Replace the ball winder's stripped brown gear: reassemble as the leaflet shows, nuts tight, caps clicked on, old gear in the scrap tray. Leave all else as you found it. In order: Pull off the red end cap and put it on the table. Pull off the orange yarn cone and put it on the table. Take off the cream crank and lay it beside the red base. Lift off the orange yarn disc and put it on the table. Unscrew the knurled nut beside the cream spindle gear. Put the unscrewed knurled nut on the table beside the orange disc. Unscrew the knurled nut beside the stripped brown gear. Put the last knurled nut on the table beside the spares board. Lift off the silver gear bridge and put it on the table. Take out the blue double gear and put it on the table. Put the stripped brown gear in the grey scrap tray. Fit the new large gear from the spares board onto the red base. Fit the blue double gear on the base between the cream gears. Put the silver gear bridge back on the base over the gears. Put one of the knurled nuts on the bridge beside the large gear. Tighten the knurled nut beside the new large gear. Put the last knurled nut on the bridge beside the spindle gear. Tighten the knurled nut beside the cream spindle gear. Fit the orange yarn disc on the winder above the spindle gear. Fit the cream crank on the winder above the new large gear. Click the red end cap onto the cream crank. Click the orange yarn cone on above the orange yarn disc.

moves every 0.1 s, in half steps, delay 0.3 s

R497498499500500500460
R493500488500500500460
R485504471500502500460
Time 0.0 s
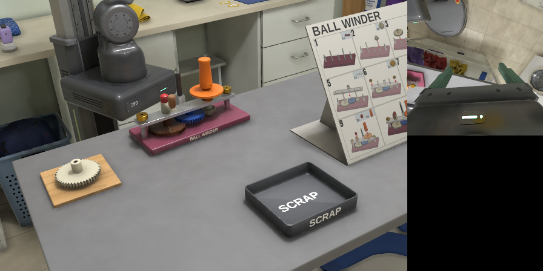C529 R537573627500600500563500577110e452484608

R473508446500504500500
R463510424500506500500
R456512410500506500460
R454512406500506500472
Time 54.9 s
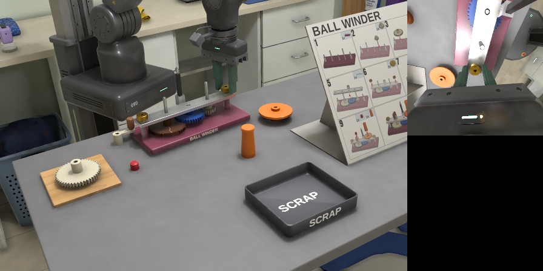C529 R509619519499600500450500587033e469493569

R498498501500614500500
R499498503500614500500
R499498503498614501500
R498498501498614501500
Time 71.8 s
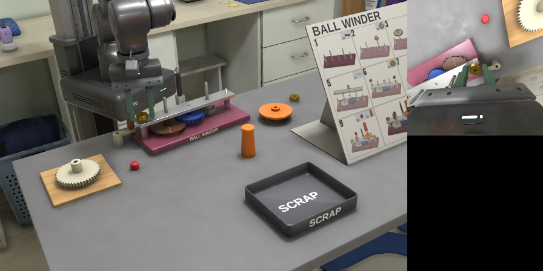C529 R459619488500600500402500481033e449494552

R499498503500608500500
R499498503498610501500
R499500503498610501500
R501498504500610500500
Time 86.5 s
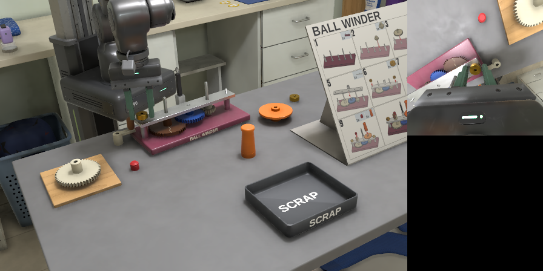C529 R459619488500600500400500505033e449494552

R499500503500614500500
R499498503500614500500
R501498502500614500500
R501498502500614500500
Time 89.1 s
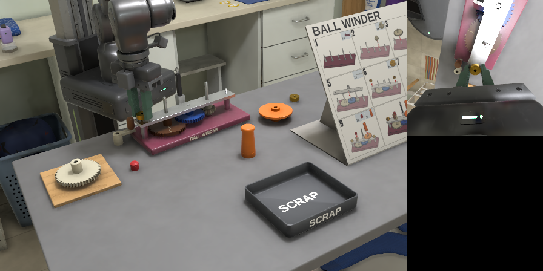C529 R459619488500600500583500444024e449494552

R499500503500456500500
R499500503500416500500
R501500502500400500500
R501500502500398500500
R501500502500396500500
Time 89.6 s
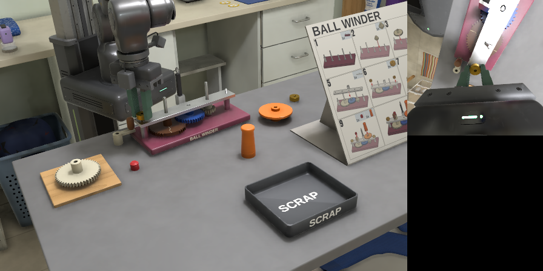C529 R459619488500600500594500465024e449494552

R501500502500396500500
R501498502500398500500
R501498502500398500500
R501500502500396500500
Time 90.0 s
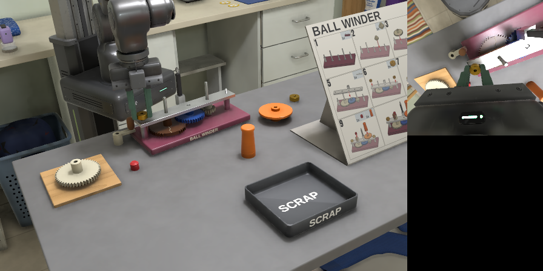C529 R459619488500600500586500551024e449494552

R501500502500396500500
R501500502500396500500
R501500502500396500500
R501500502500398500500
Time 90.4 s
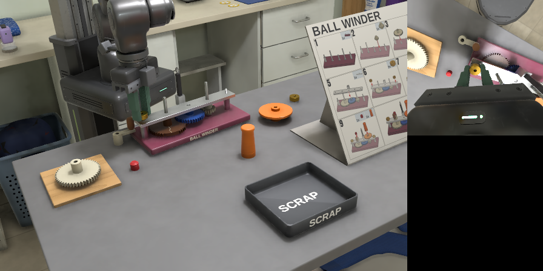C529 R459619488500600500525500597024e449494552

R501500504500398500500
R501500504500396500500
R501498504500396500500
R501496504500398500500
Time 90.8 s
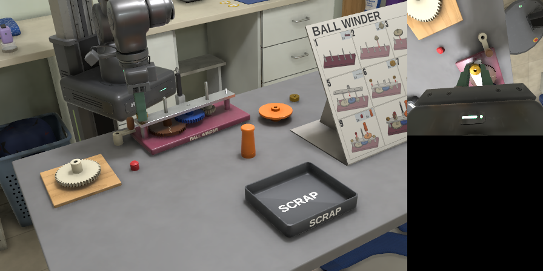C529 R459619488500600500449500586024e449494552

R501494504500404500500
R500494504500440500500
R500496504500480500500
hold
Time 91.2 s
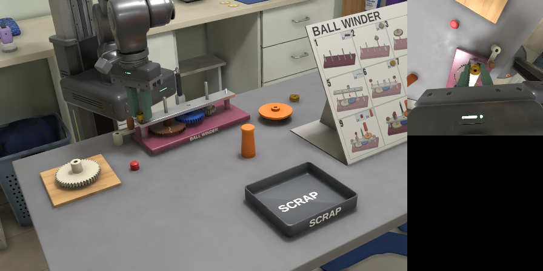C529 R459618488500600500403500526024e449494552

R501498502
R501496502
R499480503
R497466503500504500500
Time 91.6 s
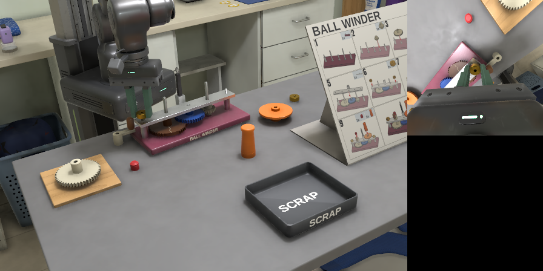C529 R459618488500600500402500517024e449494553

R492466501500516500500
R482478498500532500500
R471494496498554501500
R460510496498574501500
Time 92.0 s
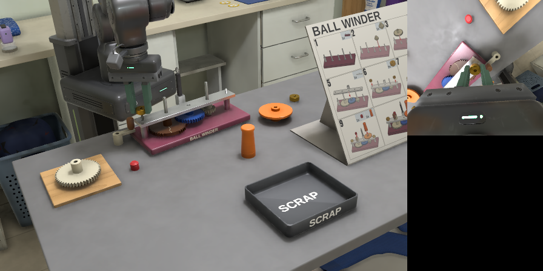C529 R458613488500600500402500520024e447492556

R453520494500584500500
R450524493500588500500
R450524493500590500500
R450524493498592501500
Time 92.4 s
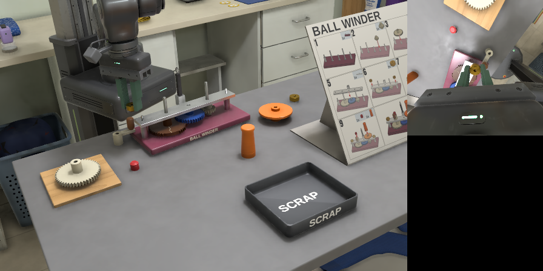C529 R451614487500600500421500562024e444492554

R451524495498592501500
R451524495500590500500
R450524493500590500500
R450524493500590500500
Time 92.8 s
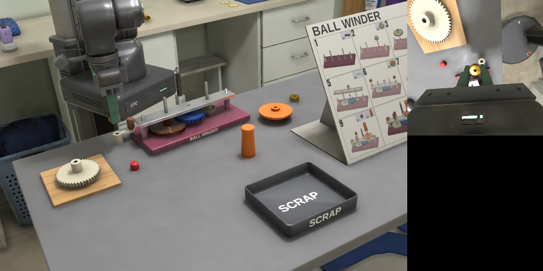C529 R440619485500600500479500598024e441494549

R451522495500590500500
R453524494500588500500
R462528495499572503500
R473530497499552503500
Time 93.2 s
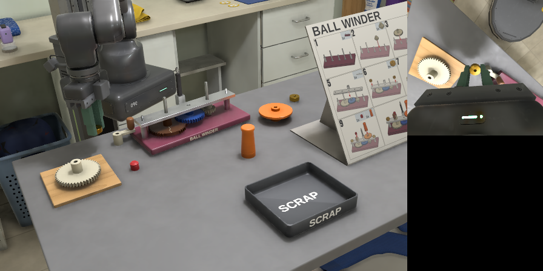C529 R428626483500600500554500584024e436497543

R487528500500530500500
R494524500500512500500
R498518501
R499510503
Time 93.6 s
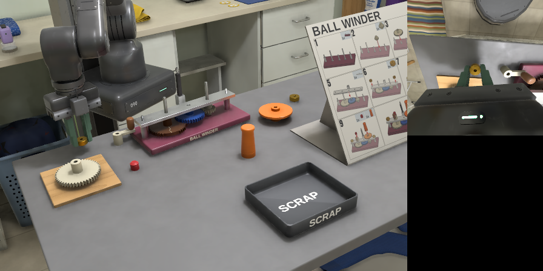C529 R422632482499600500583500556024e434500538

hold
hold
hold
R501500502500500500530
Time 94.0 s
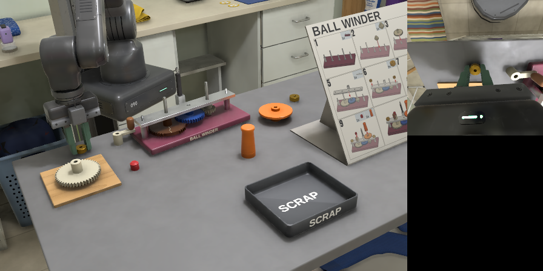C529 R421635482499600500584500554024e434502535

hold
hold
hold
R501498502
hold
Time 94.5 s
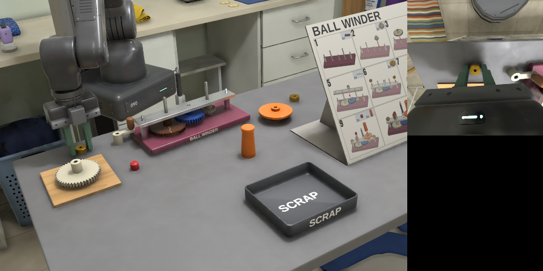C529 R421635482499600500584500554054e434502535

R503488503499504498500
R508472505499508498500
R526456512500520500500
R552444519500540500500
R569438525500556500500
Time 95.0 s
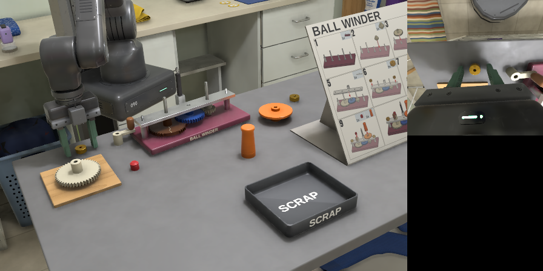C529 R422634482500600500585500552054e434500538

R579440528500564500500
R583444529500568500500
R586450530500572500500
R588454531499574498500
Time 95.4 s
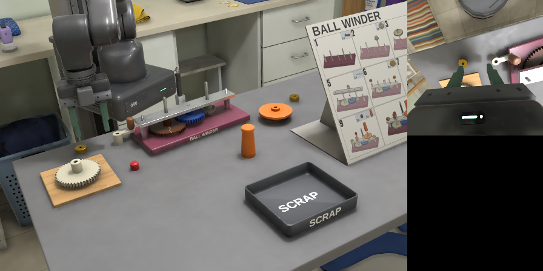C529 R434622486500600500598500521054e439493550

R591458532499576498500
R594468533501578497500
R595482533501578497500
R585498528500570500500
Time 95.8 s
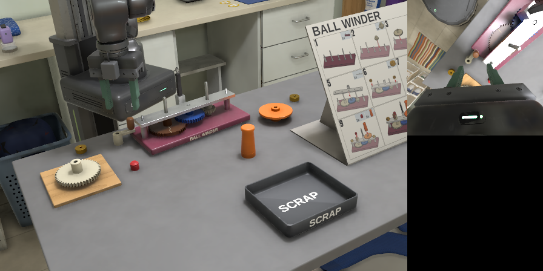C529 R456610493499600499592500460054e445489561

R564512523500554500500
R540522515499534498500
R518526508499516498500
R506522504
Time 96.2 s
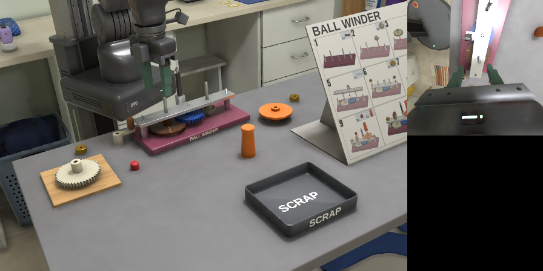C529 R472608498499600500563500423054e451489565

R501516502
hold
hold
R501500502500502500500
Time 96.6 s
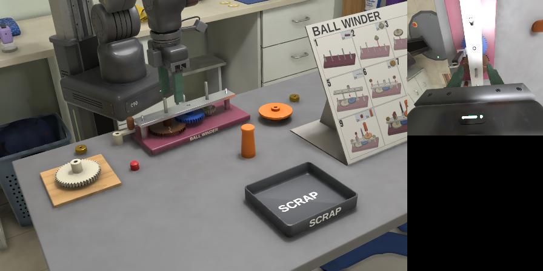C529 R476613499499600500554500416054e454491562

hold
hold
hold
hold
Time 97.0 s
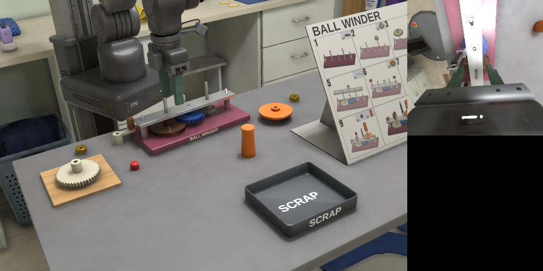C529 R477614499499600500553500415054e454491562

hold
R498514501
R497530499
R500532500
R501526502499500498500
R499518503
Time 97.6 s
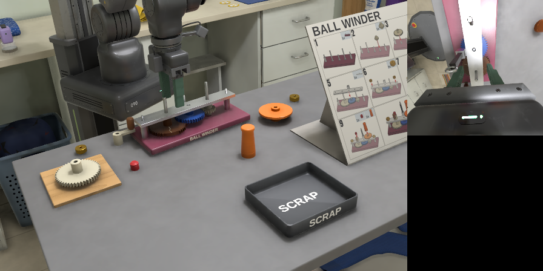C529 R476618499499600500553500415054e455492560

R499510503
R499504503
hold
hold
